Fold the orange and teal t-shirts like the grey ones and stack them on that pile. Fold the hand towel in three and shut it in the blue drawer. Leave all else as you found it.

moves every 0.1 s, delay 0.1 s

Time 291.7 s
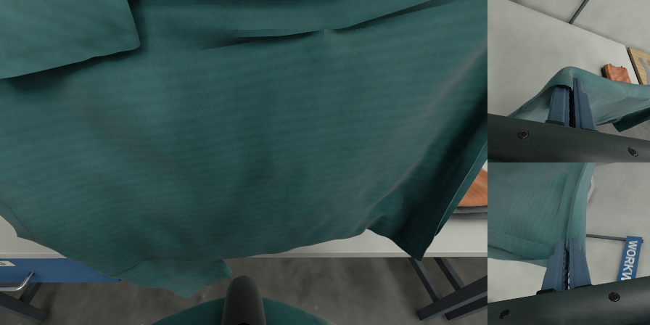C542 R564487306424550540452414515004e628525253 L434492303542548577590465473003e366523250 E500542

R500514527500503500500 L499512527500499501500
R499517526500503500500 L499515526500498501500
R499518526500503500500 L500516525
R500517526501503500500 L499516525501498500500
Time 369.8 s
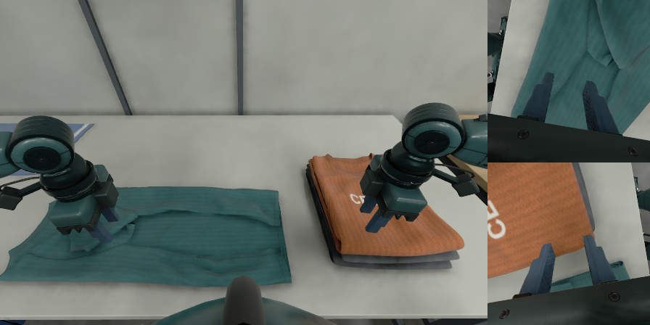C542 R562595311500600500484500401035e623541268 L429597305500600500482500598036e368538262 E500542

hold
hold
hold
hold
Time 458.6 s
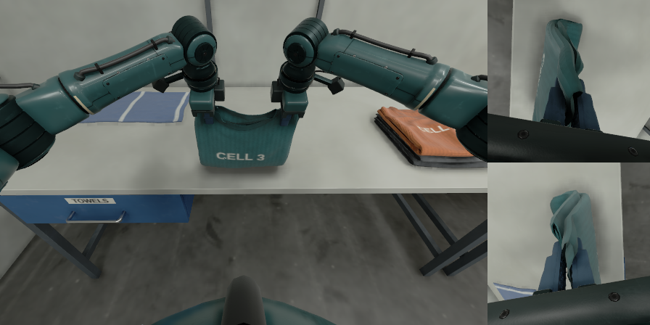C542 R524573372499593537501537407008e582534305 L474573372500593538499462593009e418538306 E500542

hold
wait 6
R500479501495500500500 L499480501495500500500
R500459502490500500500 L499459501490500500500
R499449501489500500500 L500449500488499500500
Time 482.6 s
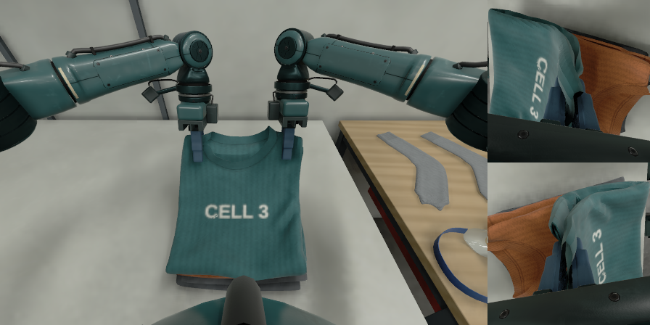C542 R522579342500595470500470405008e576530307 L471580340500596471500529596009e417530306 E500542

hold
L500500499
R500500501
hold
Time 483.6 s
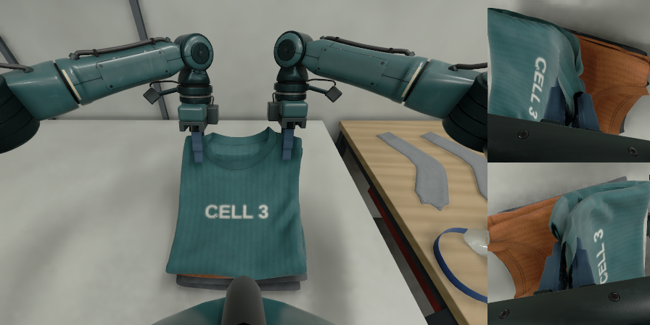C542 R522579343500596471500471404008e576530307 L471580341500596471500529596009e417531306 E500542

R500522514497500500500e486510504 L501521514497501500500
R500522514e486509504 L501521513497501500500
R500521513498500501500e485511504 L500520512497500500500
R500521513498500500500e483511503 L501520513498500500500
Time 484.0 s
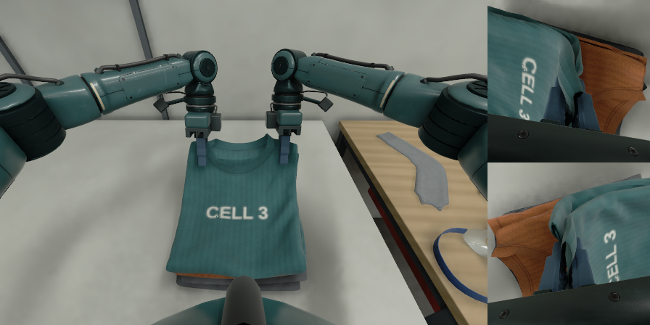C542 R522589349500595467500467405008e570535309 L472590346500594467500533594009e423535308 E500542

R500522513497500500500e481512503 L501521512498500500500
R500523511497500500500 L501521510497500500500
R501523510497500500500 L501521509496500500500
R501523510497500500500 L501521509497500500500
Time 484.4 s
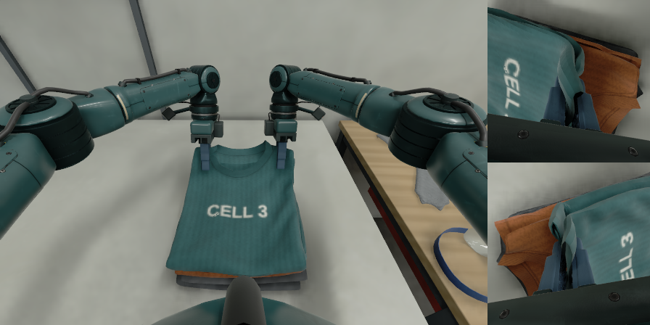C542 R522598354500593463500463407008e562540310 L472598351500593463500537593009e430540309 E500542

R500521508496500500500 L500520507497500500500
R499518505496500500500 L500517505496500500500
R500511502 L500510502
hold
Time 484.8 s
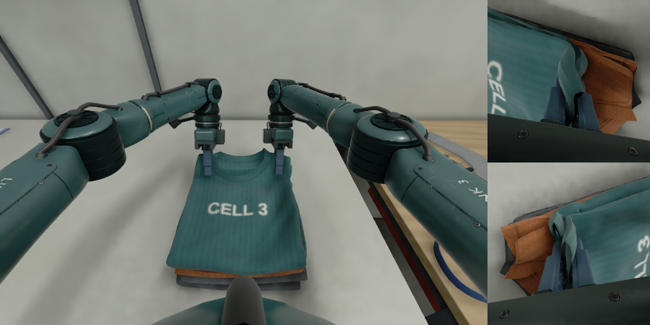C542 R522606357499591458500458409008e548546309 L472606354500591458500542591009e441546310 E500542

hold
hold
hold
hold
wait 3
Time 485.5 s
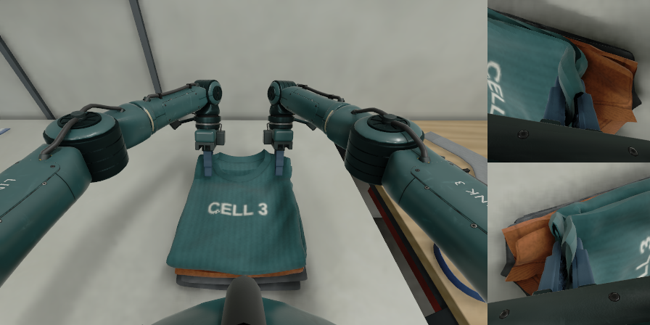C542 R522606357500591458500458409008e547547309 L472606354500591458500542591009e442546310 E500542

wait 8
R500499501500500500504 L500500501500500500504
R500498501501500500509 L500498502501500500509
R499498501502500500500
R500497501502500500508 L500497501502500500508
R500497502 L500497502
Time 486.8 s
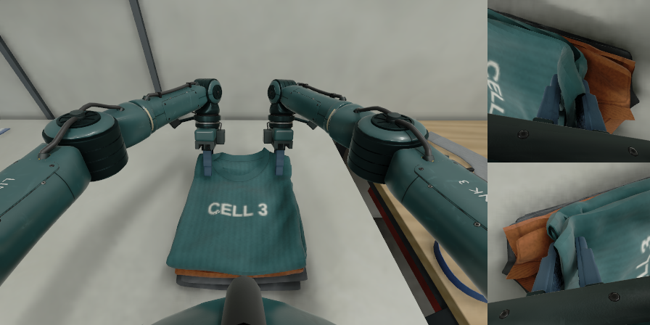C542 R522606357500591459500459409017e549546310 L472606355500591459500541591018e441546310 E500542

R500497503502500500508 L500497503502500500508
R500497506506500500500 L501497507506500500500
R501496510511500500506 L500496511511500500506e484488501
R500495512513500500500 L500495513513500500500e483488501
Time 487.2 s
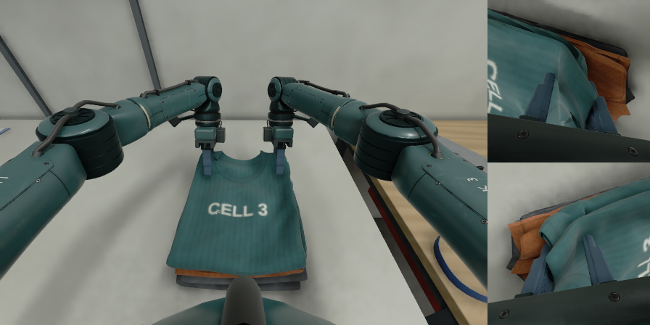C542 R522605359500593464500464407033e552545310 L472605356500593464500536593034e439544310 E500542

R500496512513500500500 L500496514513500500500
R500498513512500500500 L500498516513500499500
R500498515512501500503 L500498516513501499503
R500499515512500500500 L500499516512501500500
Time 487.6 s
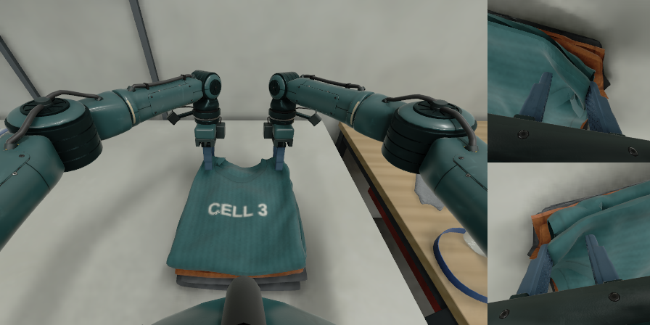C542 R522603364500598482500482402039e561542310 L472603362500598482500518598040e432541309 E500542

R500499514513500501500 L500499516512500500500
R500499515513500501500e513492499 L500499517512500500500
R500497514512500500504 L500496516512500499504
R500486509509500500500 L500485511510500499500
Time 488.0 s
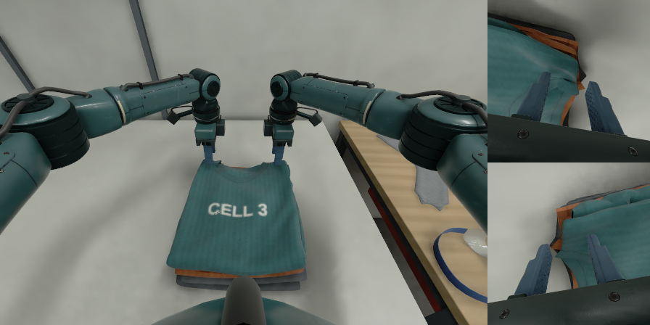C542 R522603370500600501500501400042e566539309 L472603369500600500500500600043e429539309 E500542

R500474503506500500503 L500474505507500500503e491483498
R500467501505500500500 L501468502505500500500e494479498
R502468498504500500500 L498469500504500500500
R512475487501500500500 L488475489501500500500
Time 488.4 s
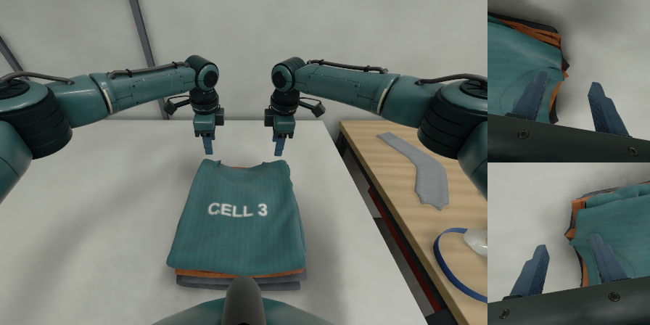C542 R522593373500599512500512401049e570533309 L472593373500599512500488599050e425533308 E500542

R522482476498500500504 L479482477497500500504
R526485470496500500500 L474485471496500500500
R526485470496500500500 L473486470496500500500
R527485470496500500500e532488484 L473486470496500500500
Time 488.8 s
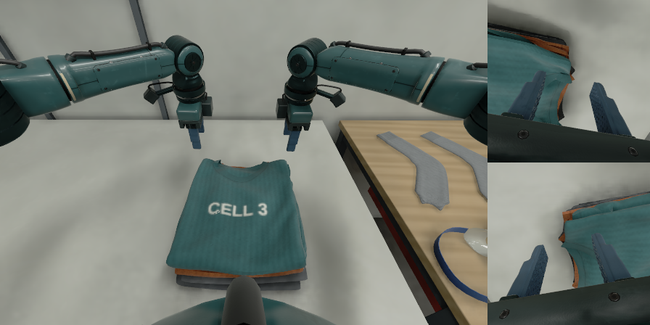C542 R530584364500599511500511401053e582528305 L465584365500599511500489599054e414528305 E500542

R527485469495500500504 L473486470495500500504
R528485469495500499500 L473486469495500500500
R527486470495500499500 L473486470495499500500
R527486470495500500500 L473486470495499500500
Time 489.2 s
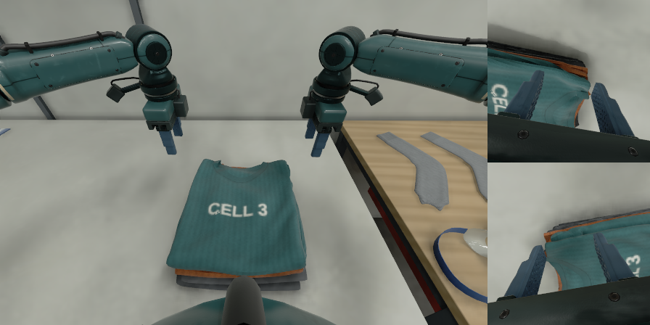C542 R541578351500600506500506400057e596525297 L453578351500600506500494600058e399526297 E500542

R525486472496500500500 L475486472496500501500e477494481
R516491482 L485491482e486494487
R506497493498500500503 L495497493498500500503
hold
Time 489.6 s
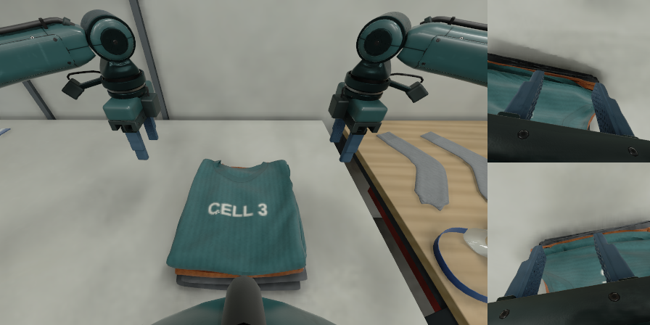C542 R551572341500600501500501400057e606523289 L444572341500600501500499600058e390523290 E500542

L500501501
hold
hold
hold
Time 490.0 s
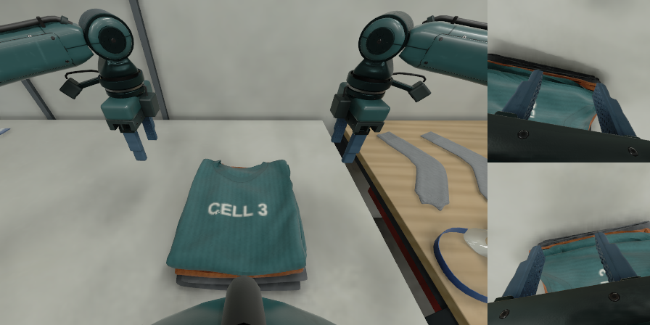C542 R551572340500600500500500400060e606523289 L444572340500600500500500600061e390523290 E500542

B500501500
B500502500
B500504500
B500505500
B499506500
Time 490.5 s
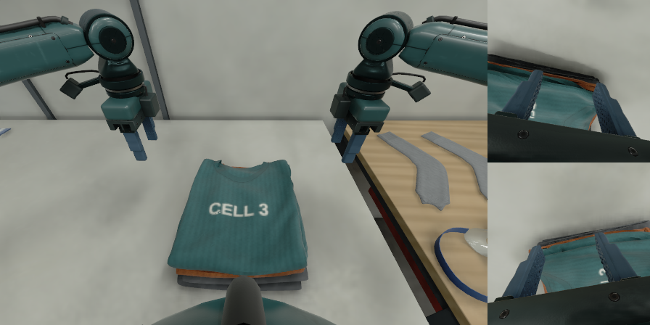C542 R551572340500600500500500400060e606523289 L444572340500600500500500600061e390523290 E500542

B499507500
B499508500
B500509500
B500510500
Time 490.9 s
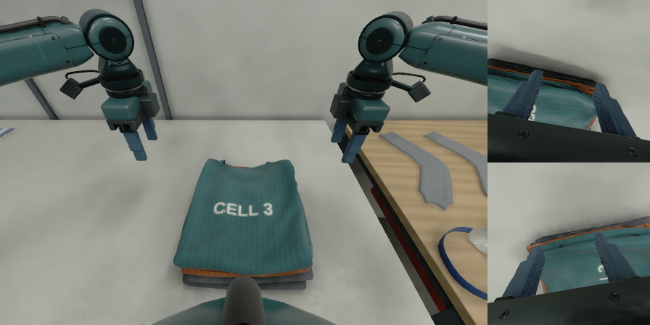C542 R551572340500600500500500400060e606523289 L444572340500600500500500600061e390523290 E500542

B499512499
B499513499
B499514500
B499515500
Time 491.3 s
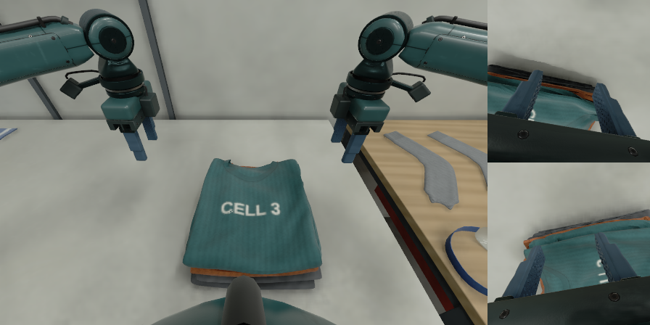C542 R551572340500600500500500400060e606523289 L444572340500600500500500600061e390523290 E500542

B499516500
B499517500
B498518500
B498519500
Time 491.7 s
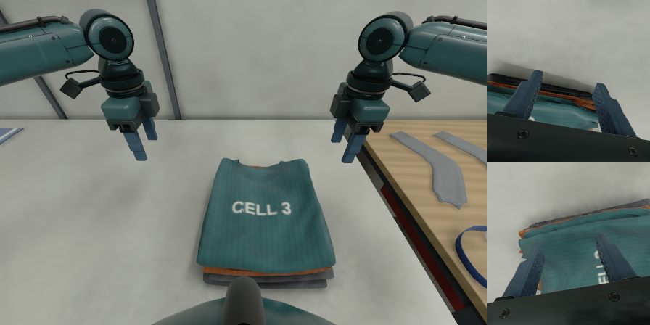C542 R551572340500600500500500400060e606523289 L444572340500600500500500600061e390523290 E500542

B499520499
B499522499
B498523500
B498524500
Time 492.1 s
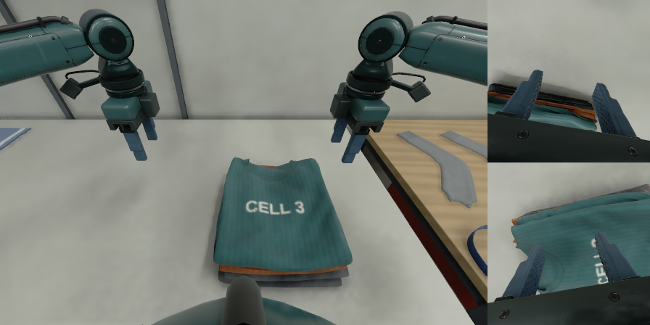C542 R551572340500600500500500400060e606523289 L444572340500600500500500600061e390523290 E500542

B498524500
B499525499
B499526499
B498527500
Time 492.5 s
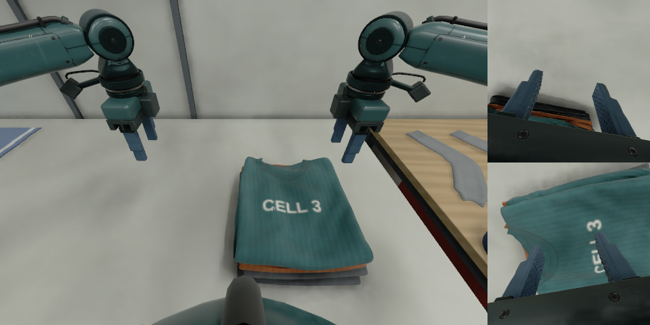C542 R551572340500600500500500400060e606523289 L444572340500600500500500600061e390523290 E500542

B498528500
B498529500
B498530499
B498531499
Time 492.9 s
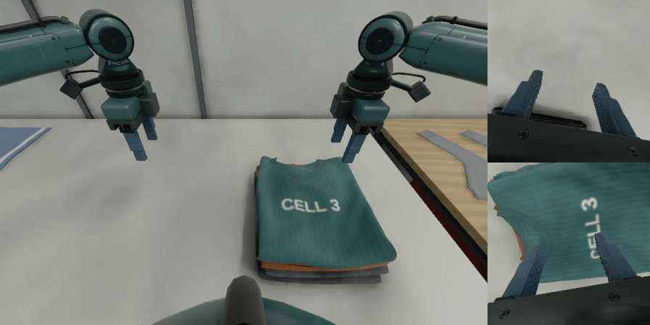C542 R551572340500600500500500400060e606523289 L444572340500600500500500600061e390523290 E500542

B498532499
B497532500
B497533500
B498534500
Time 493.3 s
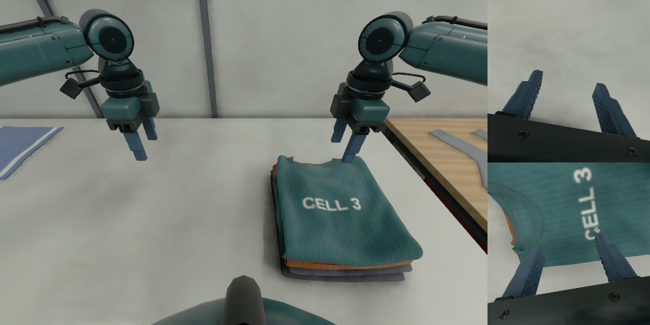C542 R551572340500600500500500400060e606523289 L444572340500600500500500600061e390523290 E500542

B498534499
B498535499
B497536499
B497536500
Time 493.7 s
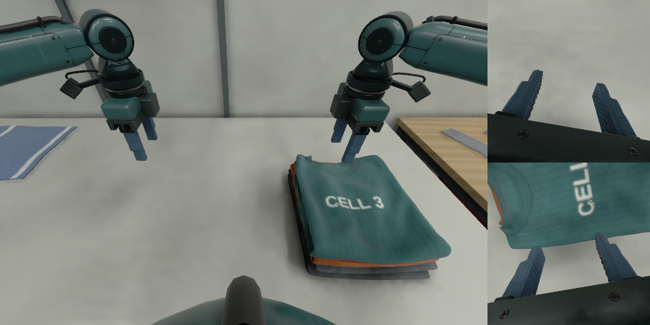C542 R551572340500600500500500400060e606523289 L444572340500600500500500600061e390523290 E500542

B497537500
B498537499
B498538499
B497538499
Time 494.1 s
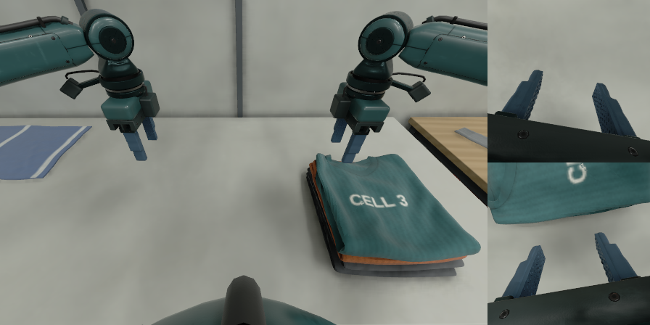C542 R551572340500600500500500400060e606523289 L444572340500600500500500600061e390523290 E500542

B497539500
B497539500
B497540499
B497541499
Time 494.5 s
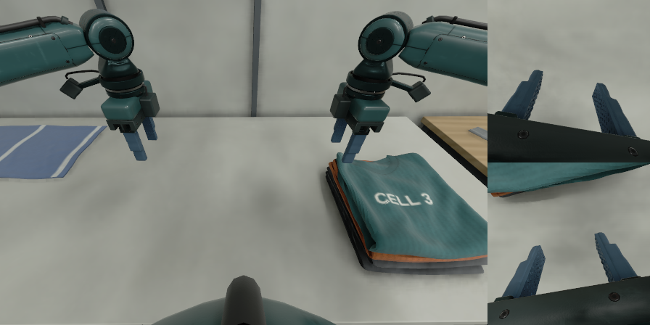C542 R551572340500600500500500400060e606523289 L444572340500600500500500600061e390523290 E500542

B498541499
B498540500
B497541500
B497541499
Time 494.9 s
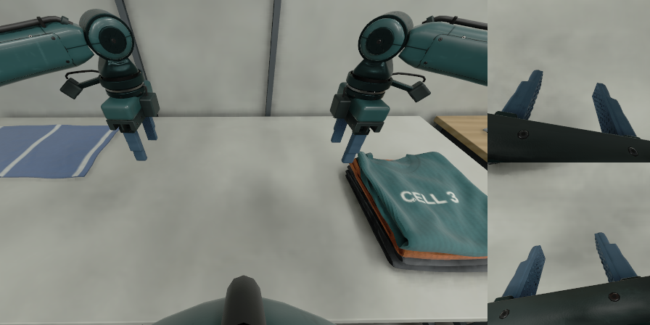C542 R551572340500600500500500400060e606523289 L444572340500600500500500600061e390523290 E500542

B497542499
B497542499
B497542499
B497542499
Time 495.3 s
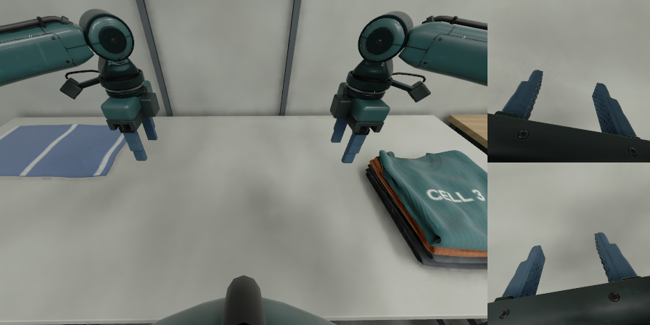C542 R551572340500600500500500400060e606523289 L444572340500600500500500600061e390523290 E500542

B497542500
B497542500
B497542499
B497542499
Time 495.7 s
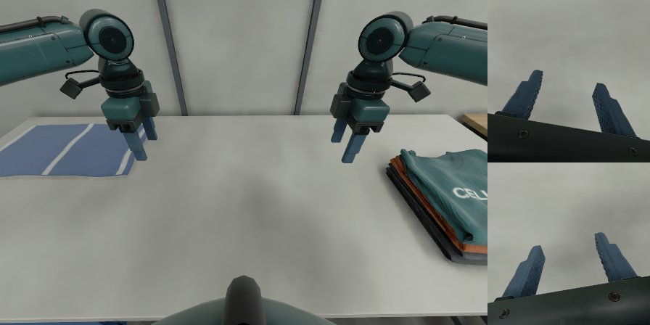C542 R551572340500600500500500400060e606523289 L444572340500600500500500600061e390523290 E500542

B497542499
B497542500
B497541500
B497541499
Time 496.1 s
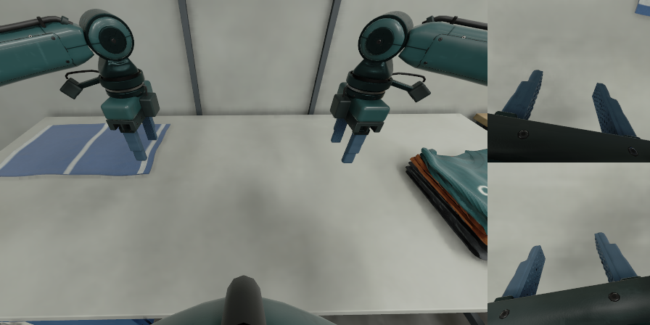C542 R551572340500600500500500400060e606523289 L444572340500600500500500600061e390523290 E500542

B498541499
B498542499
B497541500
B497541499
